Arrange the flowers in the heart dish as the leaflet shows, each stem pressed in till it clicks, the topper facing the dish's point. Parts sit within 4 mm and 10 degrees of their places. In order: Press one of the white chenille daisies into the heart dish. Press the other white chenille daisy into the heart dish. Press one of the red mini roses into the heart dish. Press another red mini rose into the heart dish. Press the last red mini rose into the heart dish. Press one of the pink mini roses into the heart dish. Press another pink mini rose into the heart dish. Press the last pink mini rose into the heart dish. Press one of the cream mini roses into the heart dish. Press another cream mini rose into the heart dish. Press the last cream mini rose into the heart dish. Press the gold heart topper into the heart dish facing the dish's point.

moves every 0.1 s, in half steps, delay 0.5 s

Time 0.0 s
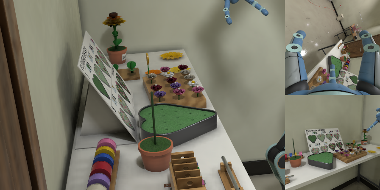C522 R582586651532539413421461453142t500418647i571541647m429541647e618496689

hold
B505501500
B517504500
B532507500
B545510500
B551511500
B550511501
B541509501
B528506500
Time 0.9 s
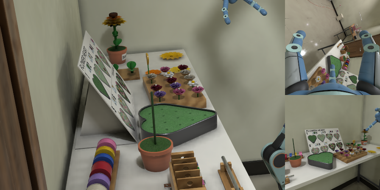C522 R581585650532538413421460453142t500418647i571541647m429541647e616496688

B512502500
hold
hold
hold
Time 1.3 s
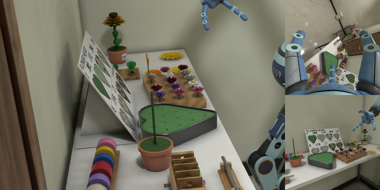C522 R559586637532539414421461453142t500418647i571541647m429541647e598496676

hold
hold
hold
hold
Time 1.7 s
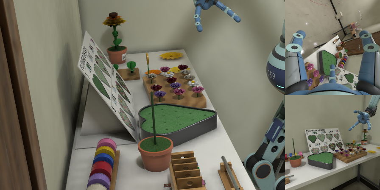C522 R555586634532539414421461453142t500418647i571541647m429541647e591496672

R504512500506494504500t500511500i491495500m509495500
R506526500512488508500t500512500i490494500m510494500
R510538504516484512500t500511500i490495500m510495500
R512546506520480516500t500507499i491495499m509495499
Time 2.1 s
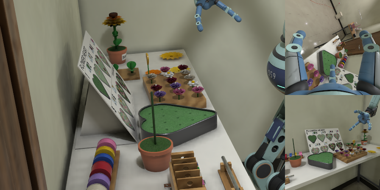C522 R555586635532539414421461453142t500418647i571541647m429541647e591496673

R510548508522476520500t500506500i491495500m509495500
R506548510520474520500t500505500i491494500m509494500
R504546514520474520500t500506500i490494500m510494500
R502542514520474520500t500507500i490494500m510494500
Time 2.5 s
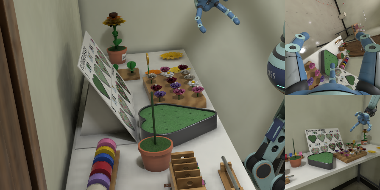C522 R556590635535545418425461446127t500429647i562536647m438536647e591496672

R498538514518474522500t500508500i490494500m510495500
R496538514518474522500t500508500i491495500m509495500
R492536516516474520500t500508500i496498500m504498500
R490532516516474520500t500508500i496498500m504497500
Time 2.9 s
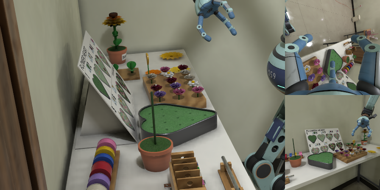C522 R559601638541561433442460429107t500436647i552530647m448530647e590497670

R486530516516472522500t500508500
R484528514514472522500t500502500i494496499m506496499
R482526512512472522500t500513498i480489495m520489495
R480524510512472522500t500505499i495497499m505497499
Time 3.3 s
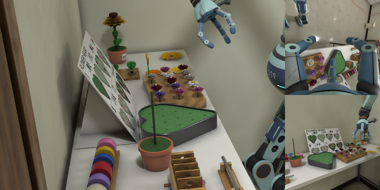C522 R558610641542576450464463414083t500445647i541523647m459524647e590497668

R476520510512470522500t500502500i505503501m495503501
R474518508512470522500t500497501
R472518506510472522500
R470516504508472522500
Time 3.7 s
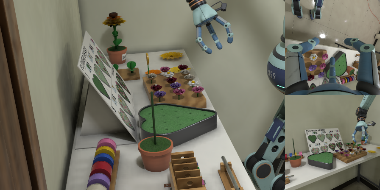C522 R554617645538586467489468406071t500453647i536521646m464521646e589497665

R468512502508470520500
R468510498508470520500
R466510496508470522500
R466508494508470522500
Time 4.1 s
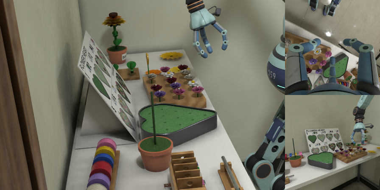C522 R549621647529594482515477404069t500457646i536521647m464521647e589497663

R468504490506472520500
R470502488504474518500
R476502492504480514500
R482502494504486510500
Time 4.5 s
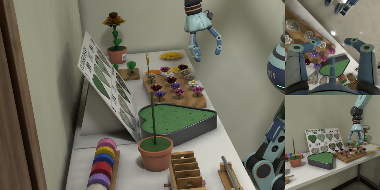C522 R541624648517598492539486409071t500456647i538522647m462522647e589498661

R490500496502492506500
R496500498500496504500
R498500498500498502500
hold
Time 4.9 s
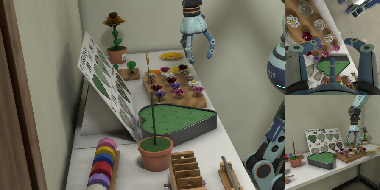C522 R534625646504600499558496419071t500456647i538522647m462522647e589498659

hold
hold
R498518502
R496538502
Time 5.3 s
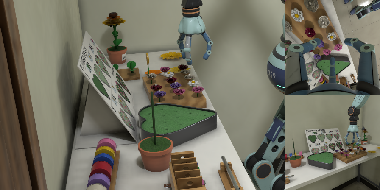C522 R532625645500600500563500422071t500456647i538522647m462522647e589498658

R494552502
R494556504
R496544502
R500530500
R500518500
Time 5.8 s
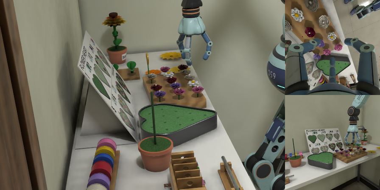C522 R532627645500600500563500422071t500456647i538522647m462522647e588499658

R500510500
hold
hold
hold
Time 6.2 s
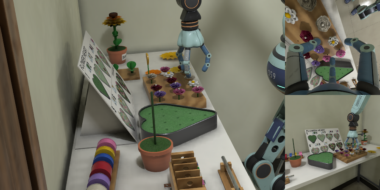C522 R530637645500600500563500422071t500456647i538522647m462522647e580504656

R504524500t500505500i491495500m505498500
R504546500
R502548500t500505500i495497500m505497500
R500540500t500505500i496498500m504497500
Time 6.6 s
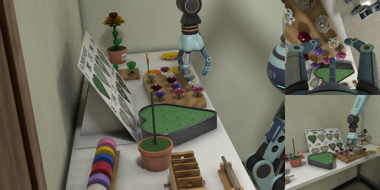C522 R530640645500600500563500422071t500456647i538522647m462522647e578505656

R502522500t500505500m505497500
R502508500t500503499i496497499m503498499
R500500500t500506499i492495498m508495498
Rt500501500i500500499m501499500
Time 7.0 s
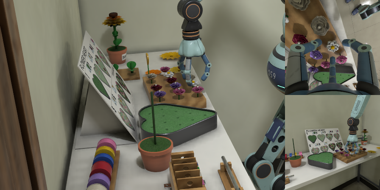C522 R531647645500600500563500422061t500460647i531518647m466520647e575508655

Rt500504501i496498501m504498501
R500506500t500510501i493496501m509495501
R500510500t500512500
R500510500t500504499i496498499m505497499
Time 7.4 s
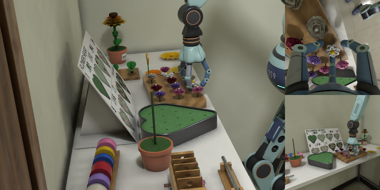C522 R531651645500600500563500422052t500465646i528516647m470517646e572511654

R500506500t500507497i491495496m509495496
Rt500502499i498499499m502499499
Rt500506499i495497498m506497498
Rt500506498i493496497m507496497
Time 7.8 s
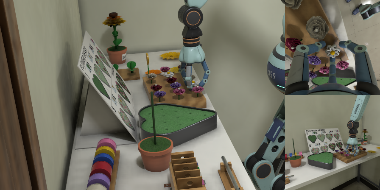C522 R531652645500600500563500422037t500473647i522513647m477513647e571511654

Rt500507498i492495497m508495497
Rt500498501i502501501m498501501
Rt500499501i501500501m499500501
Rt500501500i500500501m500500501
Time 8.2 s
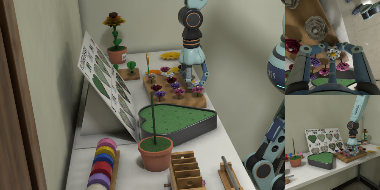C522 R531653645500600500563500422022t500480645i516509645m484509645e570512654

Rt500501500i499500500m501500500
Ri500500501m500500501
Rt500497501i503502501m497502501
Rt500495502i506503502m495503502
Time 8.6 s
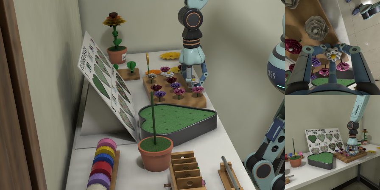C522 R531653645500600500563500422013t500484644i512507643m488507643e570512654

Rt500494502i507504502m493504502
hold
R500498500
hold
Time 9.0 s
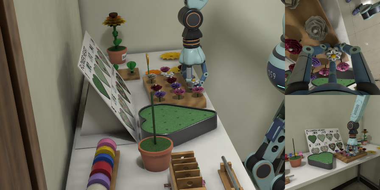C522 R531653645500600500563500422013t500484645i512507644m488507644e570512654

R500490500
R500478500
R500462500
R500446500
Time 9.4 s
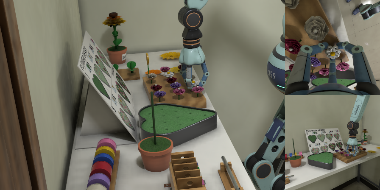C522 R531653645500600500563500422026t500478647i518510646m482511646e570512654

R500434498500496500500
R498426494500492500500
R492430480500484498500
R484440462500476498500
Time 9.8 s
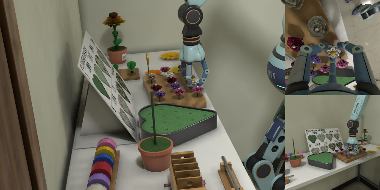C522 R531649645500600500563500422028t500478647i519511646m481511646e572511654

R474460446500472500500
R470480434500470500500
R468492428500468500500
R468498428498466500500
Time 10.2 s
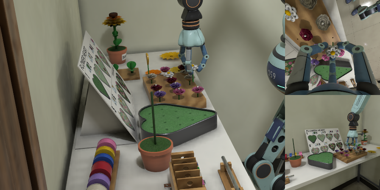C522 R531634644499600500566500425028t500478647i519511646m481511646e582503656

R468500428498466500500
R466500428500464500500
R466500428500464500500
R468500428498466500500
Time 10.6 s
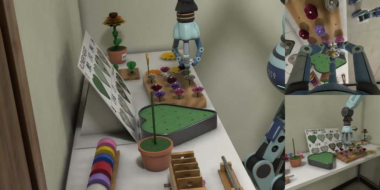C522 R526627634500600500579501439028t500478647i519511646m481511646e584502653

R468500426498466500500
R468502428498468500500
R468502428498470500500
R466500426498472502500
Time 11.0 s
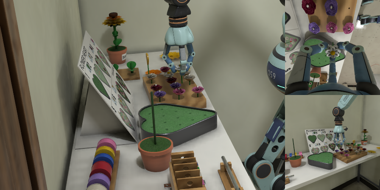C522 R518626616500600501594500465028t500478647i519511646m481511646e579507646

R468502428500476502500
R468508428500480500500
R470520434
R474530444
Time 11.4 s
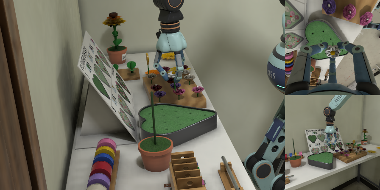C522 R511626600501600500599500489028t500478647i519511646m481511646e574514638

R484534466498500502500
R494532486
R500522498
R500512500
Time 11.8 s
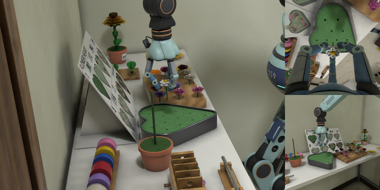C522 R504628584501600501600499506028t500478647i519511646m481511646e569525629

R500506500
hold
hold
R502508500
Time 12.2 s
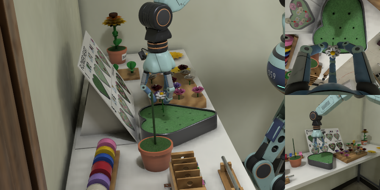C522 R501634577500600500600500506028t500478647i519511646m481511646e565534624

R502518500
R502522500
R502524500
R500526500
R500528500
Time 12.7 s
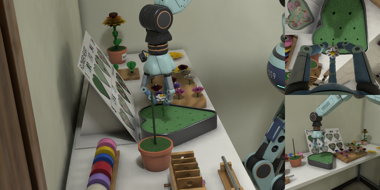C522 R501636577500600500600500506028t500478647i519511646m481511646e565535624

R500526500
R500520500
R500510500
R500504500
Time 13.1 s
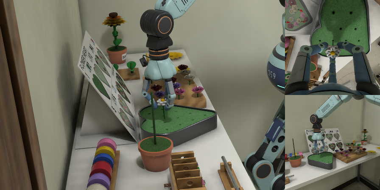C522 R502640577500600500600500506028t500478647i519511646m481511646e564537623

hold
hold
R500496500t500494500i505503500m495503500
R500488500t500482500i515509500m485509500
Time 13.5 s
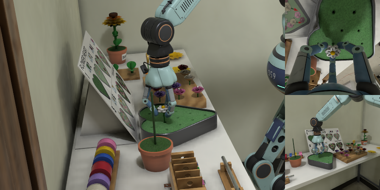C522 R502645577500600500600500506028t500478647i519511646m481511646e563539622

R502478502494500506500t500479500i518511500m482510500
R504472502488500516500
R504468500482500522500
R502470498478500526500
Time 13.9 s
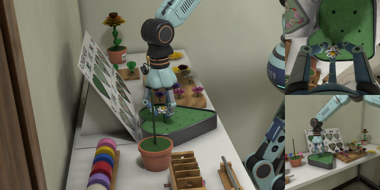C522 R502646577500600500600500506028t500478647i519511646m481511646e563540622

R500476494478500530500i501500500
R498482490478500530500
R498488488476500528500
R500492488476500528500
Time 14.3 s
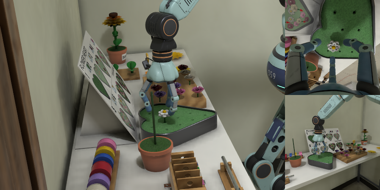C522 R502641577492599494599508506068t500457647i536521647m464521647e566533624

R500494492482500522500
R500496494486500516500
R498496496490500514500
R498496500492500514500
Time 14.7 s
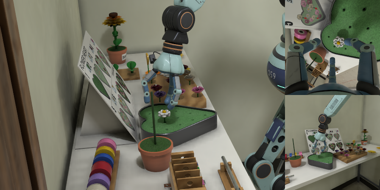C522 R501636575471593477595530503071t500456647i538522646m462521647e572522629

R502498494488500516500
R502500490480500524500
R502502490478500528500
R504508496480502528500
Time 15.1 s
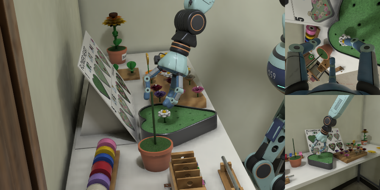C522 R501635573459585466590543499071t500456647i538522646m462521647e574518631

R504516500484502522500
R502524504
R500530506
R498530506i506507502
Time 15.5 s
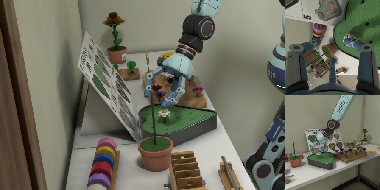C522 R501634571446572457582557493071t500456647i538522646m462521647e575518631

R496526504500500500500i510511503
Ri515514505
Ri519517506
R496514498i522520506
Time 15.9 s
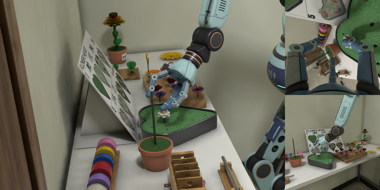C522 R501636571437561451574566486065t500456647i532515644m462521647e573521629

Ri525522506
R496504498i527524505
R496482498i529526504
R498462512502502496500i529527502
R502448540506506490500i524523499
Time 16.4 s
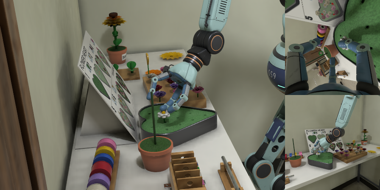C522 R502638572437560452574566487061t500456647i526510642m462521647e572523628

R504454568508510484500i510511498
R506472588510514480500i489490500
R508490600514518476500i483484500
R508496604514520474500i484485500
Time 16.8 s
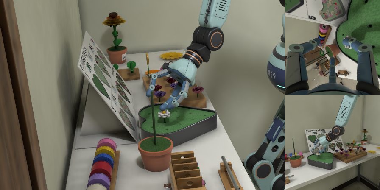C522 R501634572437561452574566487072t500456647i540522648m462521647e573521629

R508498602514520474500i491492499
R508500602514520472500
R508498600512520472500
R506498600512522472500
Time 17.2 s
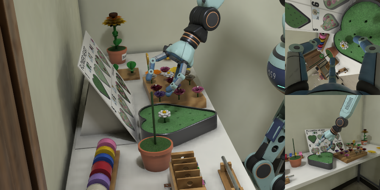C522 R502627586440569460579559485086t500456647i554537647m462521647e579510638

R504500602510522470500
R504498602510524470500
R504498598508524472500
R506500596506524472500
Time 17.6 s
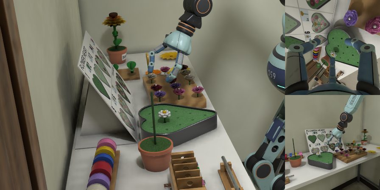C522 R505627611452584477587543477072t500456647i538522647m462521647e582505647

R506500598506524472500
R504500600506524472500
R504502600504526474500
R506508602502528476500
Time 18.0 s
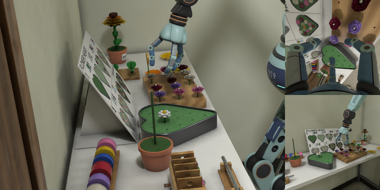C522 R506627633468594490589527464072t500456647i538522647m462521647e583502654

R506526592502524480500
R504546572502518484500
R504552544502512490500
R500544520
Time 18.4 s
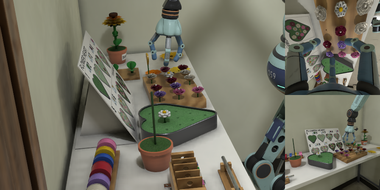C522 R508627654486599497585511449072t500456647i538522647m462521647e580503660

R500530506
R502518500502500500500
R500510498
hold
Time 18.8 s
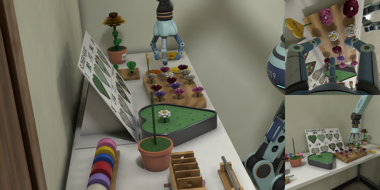C522 R509634673499600499576500436072t500456647i538522647m462521647e572509668

R500500500
hold
hold
R502522502t500510500i491495500m504498500
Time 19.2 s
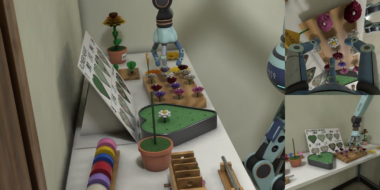C522 R510640674500600500576500434072t500456647i538522647m462521647e568512669

R504544504
R502548502t500506500i496497500m504498500
R500540500t500503500i496498500m504498500
R500524500t500502500m504498500
Rm504497500
Rt500504499i497499499m504498499
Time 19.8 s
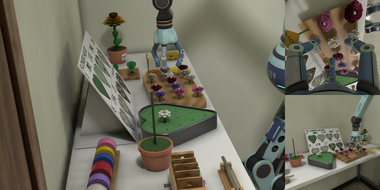C522 R509641674500600500576500435071t500456647i538522647m462521647e567514669

Rt500500499i501502500m502499500
Rt500506500i496499501m505497500
R500506500t500511500i491496501m510494500
R500512500m510494500
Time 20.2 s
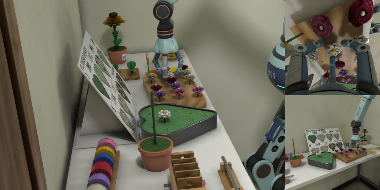C522 R510650674500600500576500435054t500466647i529516646m468519647e563518669

R500512500t500501499i498499499m503499499
Rt500504499i493497498m507496498
R500502500t500508497i490494495m510494495
Rt500503501i498499501m502498501
